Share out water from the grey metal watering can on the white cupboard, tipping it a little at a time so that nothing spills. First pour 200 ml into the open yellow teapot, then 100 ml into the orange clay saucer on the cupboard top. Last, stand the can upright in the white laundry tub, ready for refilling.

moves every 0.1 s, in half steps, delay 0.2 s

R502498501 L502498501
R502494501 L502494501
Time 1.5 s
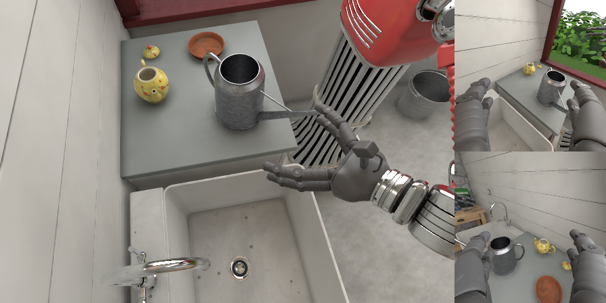C564 R508589463438524425422493562126t518426647i518574647m482574647r482426647e549644552 L526606305433533567568490573126t518574647i518426647m482426647r482574647e625634295

R502486501e507480514 L502486501e497492501
R502476501e513464521 L503474499e497480501
R502464501e515454522 L502464501e499470502
R503456499e512446518 L502458501e497462501
R502448501e508440517 L500450500e497456501
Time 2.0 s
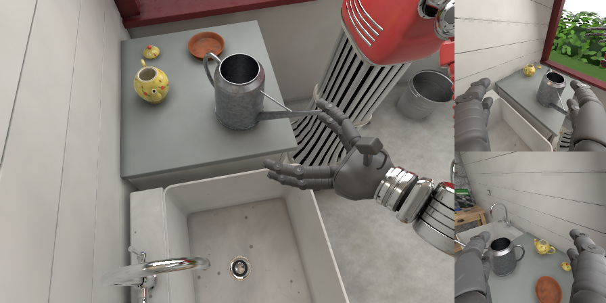C564 R508585463438524425422493562126t518426647i518574647m482574647r482426647e551637555 L526601305433533567568490573126t518574647i518426647m482426647r482574647e624630295

R502444501e503440512 L500446500e496452498
R502448501e504444511 L502446501e498454499
R503458499e508454508 L502456501e500460500
R502458501e508454508 L502458501e499460502
R500454500e508452508 L500456500e499460502
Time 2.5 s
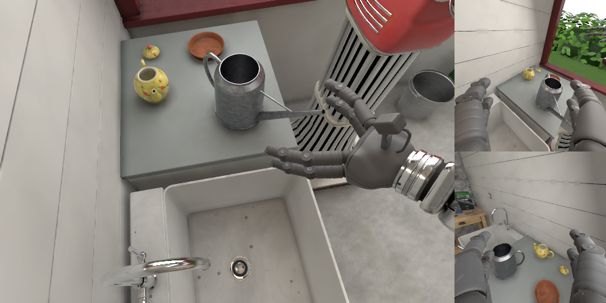C564 R508572463438524425422493562126t518426647i518574647m482574647r482426647e552621558 L526588305433533567568490573126t518574647i518426647m482426647r482574647e624618295

R500454500e506452507 L502454501e499458502
R502454501e506452507 L502454501e500458500
R502458501e508454508 L502456501e500460500
R502458501e506454507 L500456500e500460500
R500458500e505458504 L500458500e500462500
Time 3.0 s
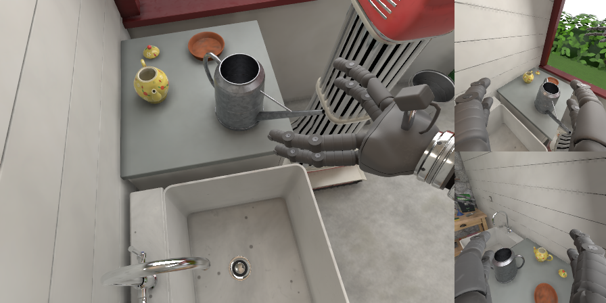C564 R508559463438524425422493562126t518426647i518574647m482574647r482426647e554608560 L526575305433533567568490573126t518574647i518426647m482426647r482574647e623607295

R500456500e505456504 L503458499e500460500
R502456501e506454507 L503456499e499460502
R503458499e506454507 L502458501e499460502
R503454499e504450506 L502452501e500456500
R502454501e504452506 L500454500e500458500
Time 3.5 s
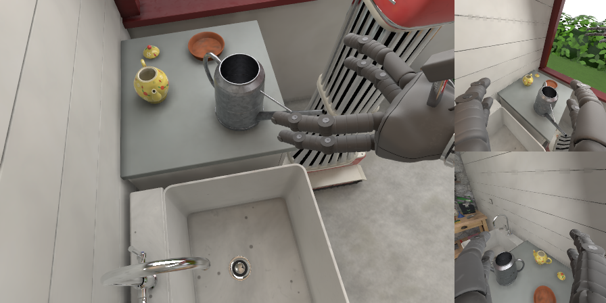C564 R508549463438524425422493562126t518426647i518574647m482574647r482426647e555596561 L526566305433533567568490573126t518574647i518426647m482426647r482574647e623596295

R502458501e506456507 L500458500e500460500
R502460501e506458507 L502460501e499464502
R502458501e508456508 L502458501e499464502
R502464501e511458509 L502466501e501466503
R502476501e513468510 L502476501e503474503
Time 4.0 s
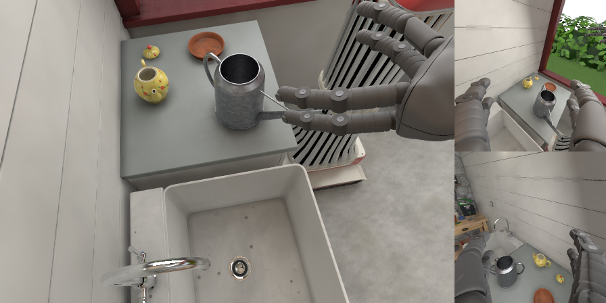C564 R508538463438524425422493562126t518426647i518574647m482574647r482426647e556583563 L526555305433533567568490573126t518574647i518426647m482426647r482574647e623585295

R502488501e509482508
Re503494503
L500496500
hold
hold
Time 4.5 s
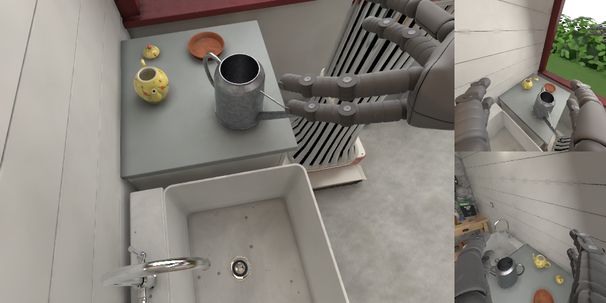C564 R508536463438524425422493562126t518426647i518574647m482574647r482426647e558579565 L526552305433533567568490573126t518574647i518426647m482426647r482574647e624582296

L497504501496500498500t500499500i500501500m500501500r500499500
L488514503493502497500t500496500i500504500m500504500r500496500
L474528511490504493500t500492500i500508500m500508500r500492500
L461544516485504489500t500490500i500510500m500510500r500490500
L447560521478506484500t500490500i500511500m500511500r500489500
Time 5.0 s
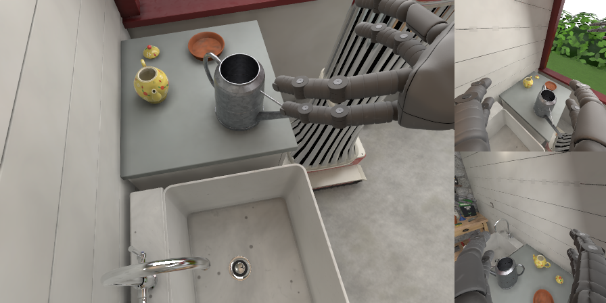C564 R508535463438524425422493562126t518426647i518574647m482574647r482426647e558579565 L523556306435538566569492572123t518570647i518430647m482430647r482570647e622580295

L440570529475508483500t500492500i500510500m500510500r500490500
L436576533473508482500t500494500i500511500m500511500r500489500
L436578538471508481500t500495500i500511500m500511500r500489500
L438574543473508482500t500494500i500511500m500511500r500489500
L442572549473510482500t500493500i500511500m500511500r500489500
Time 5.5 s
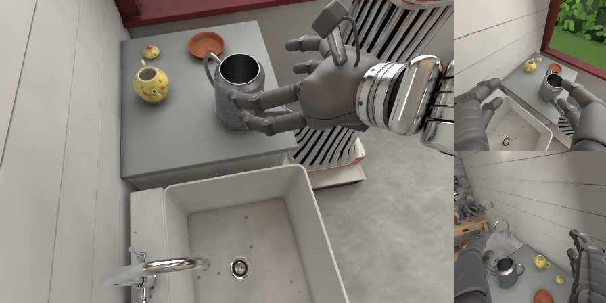C564 R508535463438524425422493562126t518426647i518574647m482574647r482426647e558579565 L507576314448562559573496568094t518557647i518447647m482447647r482553647e608578297

L447572553473510482500t500492500i500511500m500511500r500489500
L449572559473510482500t500492500i500512500m500512500r500488500
L450572566474512480500t500492500i500512500m500512500r500488500
L455568570474512480500t500491500i500505500m500505500r500495500
L463566578474512480500t500491500i500505500m500505500r500495500
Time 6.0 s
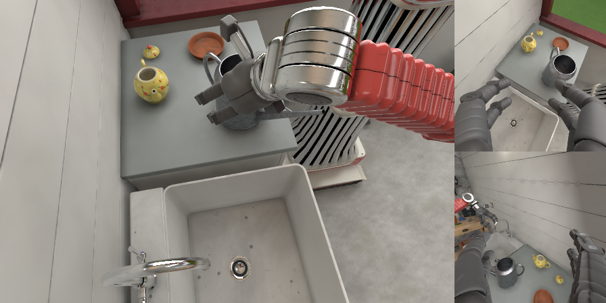C564 R508535463438524425422493562126t518426647i518574647m482574647r482426647e558579565 L492597328466582546579499561066t518546647i518463647m482463647r482537647e588580306

L470564581474514480500t500491500i500504500m500504500r500497500e433510556
L475560583476514481500t500495500e435510561
L481556590476514481500t500495500i500502500m500502500r500498500e438508565
L488554595475516478500t500497499i500505499m500505499r500495499
L495550598476516479500t500489497i500515496m500515496r500485496
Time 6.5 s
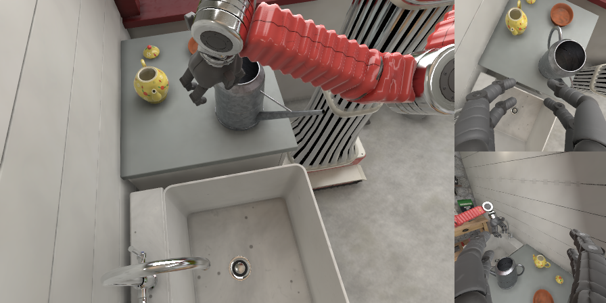C564 R508535463438524425422493562126t518426647i518574647m482574647r482426647e558578565 L484615349488596527586496551050t518535647i518469647m482469647r482532647e569582321

L500544598478516480500t500499500i500501500m500501500r500499500
R503496499 L506540598480518481500t500500501i500496501m500496501r500504501
L506530587485516485500
L507524575489512489500
L505514550494506493500
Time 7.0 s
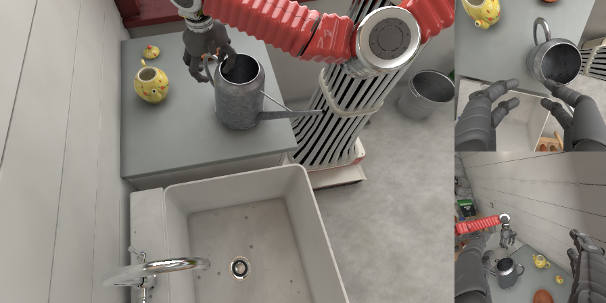C564 R508535463438524425422493562126t518426647i518574647m482574647r482426647e558578564 L484628375509599508592488538044t518531647i518471647m482471647r482530647e555581341

L504506530497504497500e488490519
L503500512
hold
L502498501
hold
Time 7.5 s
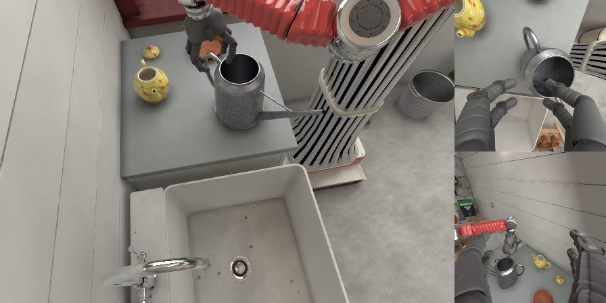C564 R508535463438524425422493562126t518426647i518574647m482574647r482426647e558578565 L485630382513599505593486535045t518531647i518470647m482470647r482531647e552580346

hold
hold
L502494501
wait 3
L503504499
L503516499
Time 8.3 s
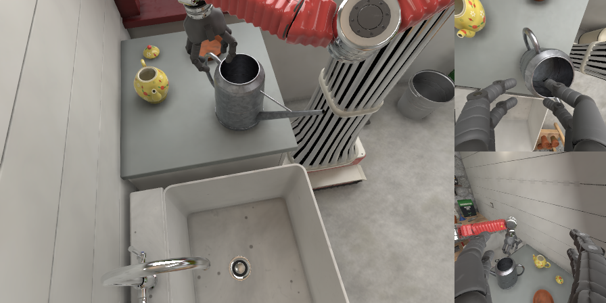C564 R508535463438524425422493562126t518426647i518574647m482574647r482426647e558578565 L485630382513599505592486535045t518531647i518470647m482470647r482531647e552580346

L502532501
L501548503
L501560503
L500564500
L498558499
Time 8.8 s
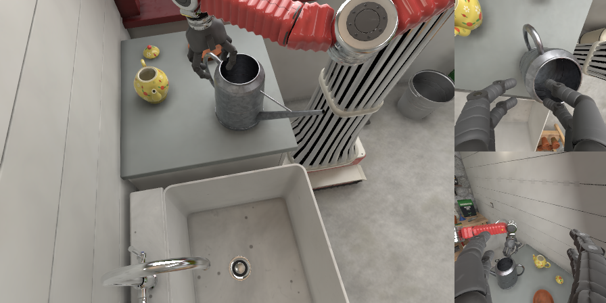C564 R508535463438524425422493562126t518426647i518574647m482574647r482426647e558578565 L485640382513599505592486535045t518531647i518470647m482470647r482531647e553584348

L498550499t500498500i500501500m500501500r500498500
L498542499t500496499i500506499m500506499r500494499
L496534498t500498500i500502500m500502500r500498500
L495526496t500497499i500503499m500503499r500497499
L495520496t500491498i500512497m500512497r500488497
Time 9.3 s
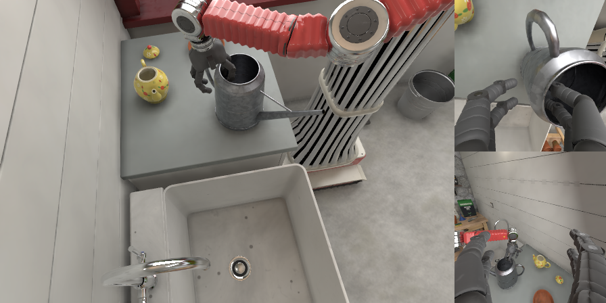C564 R508535463438524425422493562126t518426647i518574647m482574647r482426647e558578565 L484654382513599505592486535039t518528646i518473646m482473646r482527646e553587352

L496514498t500483495i500522493m500522493r500478493
L498508499t500479493i500528489m500528489r500472489
Lt500505502i500492503m500492503r500508503
L498498499t500513505r500517506
Lt500518505i500478507m500478507r500522506
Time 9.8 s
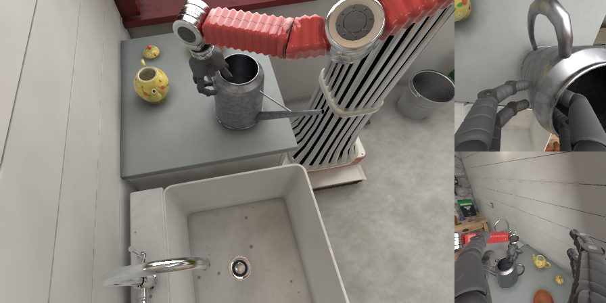C564 R508535464438524425422493562126t518426647i518574647m482574647r482426647e558578565 L483658382513599505593486535003t518513642i518493640m482493640r482510642e553588354

Lt500503501i500500502m500500502r500505502
Li500504500m500504500r500499499
Lt500498500r500498500
Li500505500m500505500r500500499
Lt500501500i500505500m500505500r500501500
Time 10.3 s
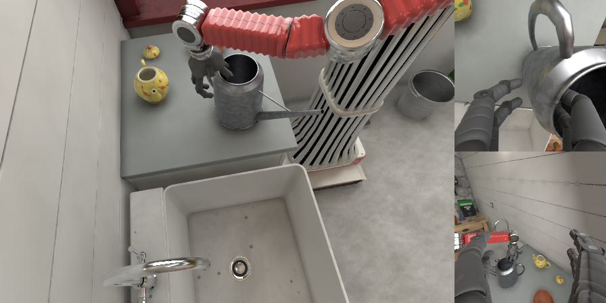C564 R508535463438524425422493562126t518426647i518574647m482574647r482426647e558578565 L483658382513599505593486535029t518525647i518480647m482480647r482525647e553588354

Li500505500m500505500
Li500505500m500505500
Li500505500m500505500
Li500505500m500505500
Li500505500m500505500
